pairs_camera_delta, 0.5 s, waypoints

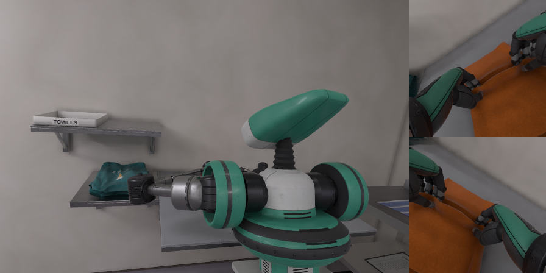R 184 316 1185, -28 94 19, -21 -25 94, 3, tips 16 43 121, 21 62 125, 4 60 124, -12 58 122, -28 58 109. L 52 308 1162, 11 96 27, 9 26 -96, 2, tips 18 -43 121, 21 -61 125, 4 -59 124, -12 -56 121, -27 -58 109. Base. Camera 1354, 9 -98 -19

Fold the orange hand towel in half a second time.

R: position x=+0 y=+3 z=+0 rotation rx=-6.2 ry=-0.4 rz=-1.1 grip=-3 thumb thumb_x=+0 thumb_y=+8 thumb_z=-3 index index_x=-1 index_y=-10 index_z=-3 middle middle_x=-1 middle_y=-4 middle_z=-1 ring ring_x=+0 ring_y=-1 ring_z=-1 little little_x=+0 little_y=-1 little_z=+0 | L: position x=-1 y=+4 z=+1 rotation rx=-6.2 ry=-0.2 rz=-1.5 grip=-2 thumb thumb_x=-2 thumb_y=+3 thumb_z=+1 index index_x=+0 index_y=+3 index_z=-1 middle middle_x=+0 middle_y=-1 middle_z=+0 ring ring_x=+0 ring_y=-4 ring_z=+1 little little_x=+0 little_y=-4 little_z=+0 | base forward=+0 left=+0 turn_left=+0.0
